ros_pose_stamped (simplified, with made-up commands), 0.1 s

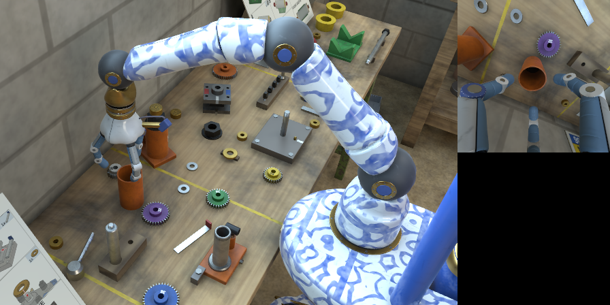R 590 152 133, 0 1 -100, 1 100 1, 74, tips 0 -45 147, 39 22 147, -39 22 147. Base. Camera 66 810 962, 28 -67 -69, -89 -45 7
pose: {position: {x: 0.5902, y: 0.1525, z: 0.1325}, orientation: {x: 0.004, y: 1.000, z: 0.006, w: 0.002}}
gripper: {position: 0.0738}
thumb: {thumb_x: 0.0000, thumb_y: -0.0449, thumb_z: 0.1466}
index: {index_x: 0.0392, index_y: 0.0223, index_z: 0.1467}
middle: {middle_x: -0.0390, middle_y: 0.0219, middle_z: 0.1465}
base: {forward: 0.0000, left: 0.0000, turn_left: 0.000}

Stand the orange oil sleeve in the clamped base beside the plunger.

pose: {position: {x: 0.5860, y: 0.1474, z: 0.1313}, orientation: {x: 0.005, y: 1.000, z: 0.006, w: 0.000}}
gripper: {position: 0.0744}
thumb: {thumb_x: 0.0000, thumb_y: -0.0450, thumb_z: 0.1469}
index: {index_x: 0.0396, index_y: 0.0228, index_z: 0.1468}
middle: {middle_x: -0.0397, middle_y: 0.0225, middle_z: 0.1466}
base: {forward: 0.0002, left: 0.0001, turn_left: 0.000}
